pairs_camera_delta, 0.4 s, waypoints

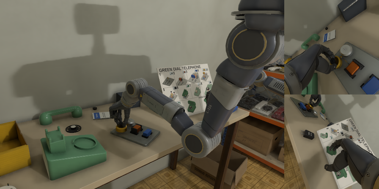R 391 47 1033, -25 77 59, -92 -39 11, 63, tips 14 7 125, 24 85 125, 6 86 126, -9 40 66, -21 39 59. L -95 133 901, -5 94 33, 67 28 -69, 19, tips 16 -31 124, 24 -64 125, 6 -64 125, -10 -40 63, -21 -39 57. Base. Camera 489, 5 -94 -34

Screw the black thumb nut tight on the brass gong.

R: position x=-1 y=+0 z=+0 grip=+1 thumb thumb_x=+0 thumb_y=+0 thumb_z=+0 index index_x=+0 index_y=+1 index_z=+0 middle middle_x=+0 middle_y=+0 middle_z=+0 ring ring_x=+0 ring_y=+0 ring_z=+0 little little_x=+1 little_y=+1 little_z=+0 | L: position x=+0 y=+0 z=+1 rotation rx=-2.4 ry=+46.6 rz=+16.4 grip=-16 thumb thumb_x=-1 thumb_y=-11 thumb_z=-3 index index_x=+0 index_y=+6 index_z=-1 middle middle_x=+0 middle_y=+5 middle_z=-1 ring ring_x=+0 ring_y=+0 ring_z=-5 little little_x=+0 little_y=-1 little_z=-3 | base forward=+0 left=+0 turn_left=+0.0
